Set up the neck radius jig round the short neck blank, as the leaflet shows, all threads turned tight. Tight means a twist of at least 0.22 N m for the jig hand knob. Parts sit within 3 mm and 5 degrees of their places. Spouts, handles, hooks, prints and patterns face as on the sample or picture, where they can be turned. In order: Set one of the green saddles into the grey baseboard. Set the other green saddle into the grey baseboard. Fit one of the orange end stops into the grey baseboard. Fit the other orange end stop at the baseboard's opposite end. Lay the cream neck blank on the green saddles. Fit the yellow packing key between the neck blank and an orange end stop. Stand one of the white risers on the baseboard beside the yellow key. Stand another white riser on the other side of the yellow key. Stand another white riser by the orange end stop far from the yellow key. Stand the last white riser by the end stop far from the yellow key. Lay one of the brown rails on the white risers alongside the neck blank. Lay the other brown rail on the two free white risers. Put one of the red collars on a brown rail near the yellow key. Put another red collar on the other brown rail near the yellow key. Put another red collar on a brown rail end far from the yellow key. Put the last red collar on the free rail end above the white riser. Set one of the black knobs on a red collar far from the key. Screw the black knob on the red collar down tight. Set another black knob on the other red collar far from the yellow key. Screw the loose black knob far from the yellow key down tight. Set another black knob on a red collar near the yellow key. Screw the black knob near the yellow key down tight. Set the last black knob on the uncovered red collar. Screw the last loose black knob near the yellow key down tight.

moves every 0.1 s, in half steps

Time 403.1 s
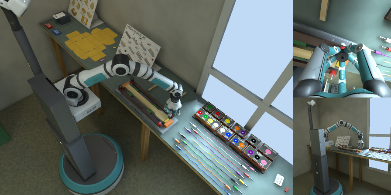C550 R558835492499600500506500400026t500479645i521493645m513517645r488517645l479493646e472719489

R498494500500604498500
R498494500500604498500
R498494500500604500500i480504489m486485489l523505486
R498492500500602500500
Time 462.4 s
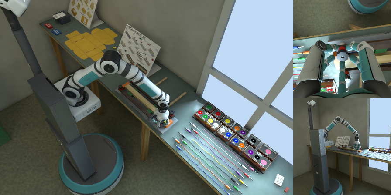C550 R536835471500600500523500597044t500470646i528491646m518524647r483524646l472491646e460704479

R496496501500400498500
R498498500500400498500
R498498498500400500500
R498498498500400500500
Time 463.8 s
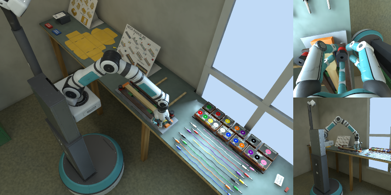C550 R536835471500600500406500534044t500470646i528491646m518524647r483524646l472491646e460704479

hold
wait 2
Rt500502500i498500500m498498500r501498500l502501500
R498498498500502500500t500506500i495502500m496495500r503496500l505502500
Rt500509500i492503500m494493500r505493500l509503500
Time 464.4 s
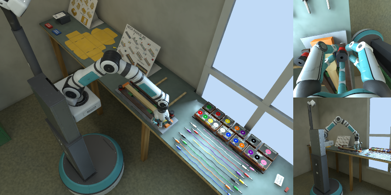C550 R536835470500600500406500535040t500472646i527491646m517523647r484523646l473492646e460704479

Rt500505500i494502500m497496500r502497500l504501500
R498498500500502500500t500505500m497496500r502496500l505501500
R496498501500508500500t500501500i499500500m499499499r500499500l502500499
R496498501500544500500t500510495i487504493m491488492r508488493l515505492
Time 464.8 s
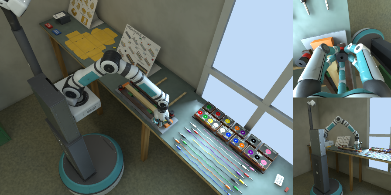C550 R536835471500600500407500538030t500478647i522493646m514518647r486519647l477493647e460704479

R498498500500584500500t500517490i478507486m485480485r514480486l525508485
R498498498500600500500t500517490i478507486m484480485r514480486
R498496498500602500500t500519489i475508484m482478482r516478483l527509483
R498494500500602500500t500523485i470509478m478474476r519473477l532510477
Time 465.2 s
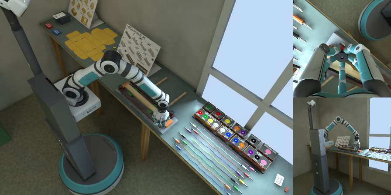C550 R536836471500600500463500593026t500480645i519494645m514516646r488518645l480493646e460705479

R498494500500604500500
R498494500500604498500
R498494500500602498500m477474476
R498494500500602500500
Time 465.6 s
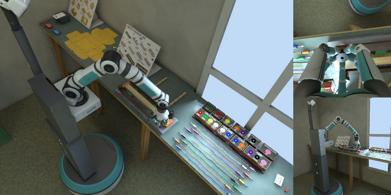C550 R535836471500600500530500595026t500480645i519494645m514516646r488518645l480493645e460704479

R498494498500604500500
R500494498500604500500
R500494498500604500500
R500494498500602500500
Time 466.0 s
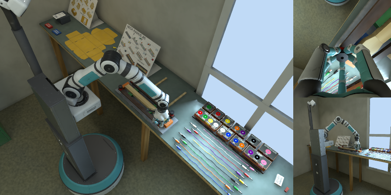C550 R535836471500600500593500536025t500480645i519494645m514516646r488518645l480493645e460705479

R500494498500602500500
R500494498500604500500
R500494498500604500500
R500494498500602498500m476475476l531511477
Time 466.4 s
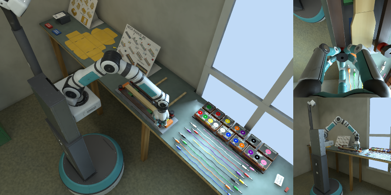C550 R535836471500600500591500459025t500480645i519494645m514516645r488518645l480493645e460705479

R497494496500602498500
R497494496500604500500
R499494496500604500500
R497494496500602500500
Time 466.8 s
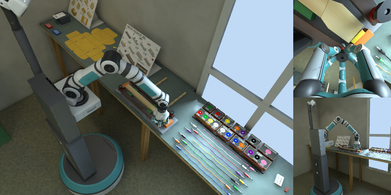C550 R536836471500600500535500406025t500480645i519494645m514516645r488518645l480493645e460705479

R497494496500602500500
R497494496500604500500
R497494496500604500500
R497494496500604500500i470508479m475476476r518473478l531512477
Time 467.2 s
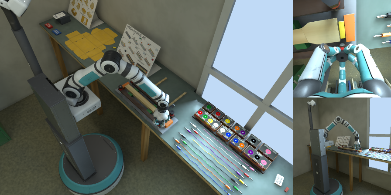C550 R536836471500600500458500409025t500480645i519494645m514516645r489518645l480493645e460705479

R497492496500604500500
R497492496500602500500
R495494497500572500500
R495492497498530500500t501523485i471510479m473477476r515471478l532508478
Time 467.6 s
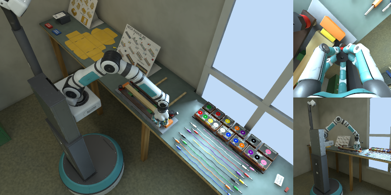C550 R536836471500600500414500449026t500480645i519492645m516515645r491519645l480496645e460705479

R497492496498508500500
Rt501524485i471512479m471479476l532506478
Rt501521487i473511482m474478478r515474481l529506481
Rt500510495i487505493m488489493r506487493l514503493
Rt500499500i500499500m500499500r501500500l500501500
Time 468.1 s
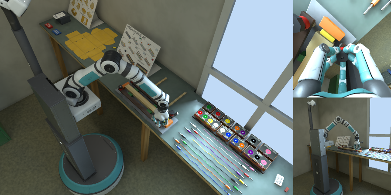C550 R536836471500600500413500450026t500479646i519492645m516515646r490519645l480495646e460705479

Rm501500500r500501500
R497494496i500500499m500501499l500500499
R497480496t500500499i500501499m500501499r500500499l500500499
R496460499t500499499i502500499m500502499r499501499l500500499
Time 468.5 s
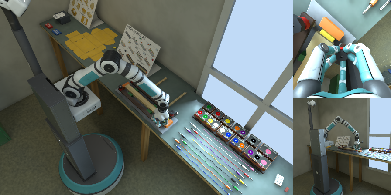C550 R536834471500600500413500451031t500477646i520491645m517516646r489521646l477494647e460704479

R493434497500494500500t500495499i506499500m503505500r496504499l496498499
R491410496500484500500t500490501i510498502m504509501r492507501l491496500
R486398488500476500500t500488501i513497502m505512501r490509501l488495501
R478396482500470500500t500487501i514497501m505513501r490510501l487495501
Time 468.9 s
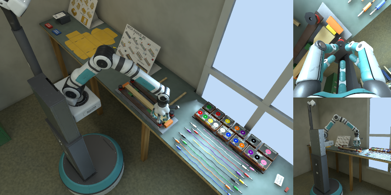C550 R534816469500600500419500442046t500468646i528490646m520523646r483526646l470491646e450696480

R471398477500468500500t500488500i514496500m506512500r491510500l488495500
R469404473500470502500t500488500i513496500m507511500r492510500l488495500
R473422476500478502500m505508500
R481444483500488500500t500495500
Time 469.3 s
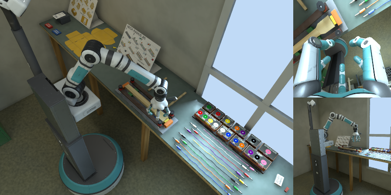C550 R529796464500600500433500426075t500454646i543486646m527536646r473537646l457486646e438688480

R488468492500494500500
R495488497
hold
hold
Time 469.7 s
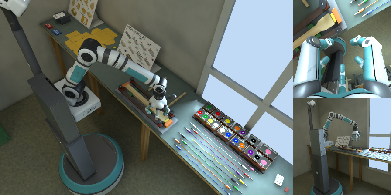C550 R527792463500600500435500424079t500452646i545485646m528538646r472539646l455485646e436687480

hold
hold
hold
hold
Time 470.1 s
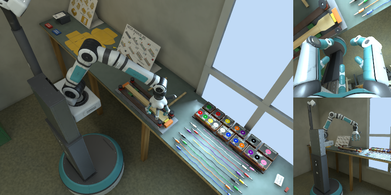C550 R527792463500600500435500424079t500452646i545485646m528538646r472539646l455485646e436687480

hold
hold
hold
hold
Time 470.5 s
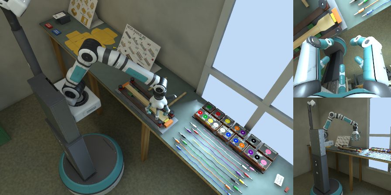C550 R527792463500600500435500424079t500452646i545485646m528538646r472539646l455485646e436687480

done
